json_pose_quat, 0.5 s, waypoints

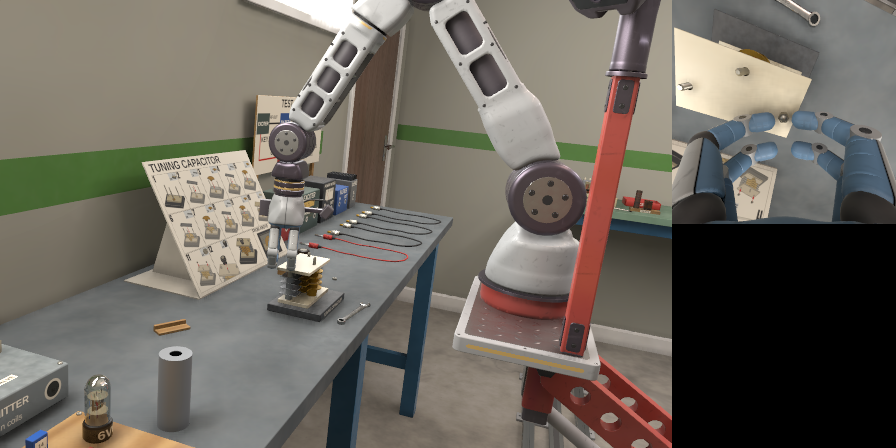R 709 42 91, 1 0 -100, -35 94 0, 16, tips 18 -16 131, 18 16 131, -18 15 130, -18 -15 131. Base. Camera 282 1070 442, 29 -93 -22, -94 -32 9
{"arm": {"position": [0.709, 0.042, 0.091], "rotation": [0.005, -0.179, 0.984, 0.000], "gripper": 0.016, "thumb": [0.018, -0.016, 0.131], "index": [0.018, 0.016, 0.131], "middle": [-0.018, 0.015, 0.130], "ring": [-0.018, -0.015, 0.131]}, "base": [0.000, 0.000, 0.000]}

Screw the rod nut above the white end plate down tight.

{"arm": {"position": [0.696, 0.053, 0.091], "rotation": [0.003, -0.624, 0.782, 0.000], "thumb": [0.018, -0.015, 0.131], "middle": [-0.018, 0.014, 0.131], "ring": [-0.018, -0.014, 0.131]}}
